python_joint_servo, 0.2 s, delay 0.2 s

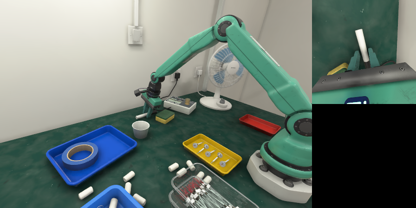R joints -11 45 88 32 101, 576 117 19, 26 5 -96, 97 0 26, 27. Camera -23 566 409, 70 -59 -41, -63 -78 6
arm.servo_j([-0.200, 0.783, 1.534, 0.557, 1.765])
arm.gripper.move(0.027)

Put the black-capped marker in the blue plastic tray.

arm.servo_j([-0.200, 0.758, 1.530, 0.586, 1.765])
arm.gripper.move(0.012)
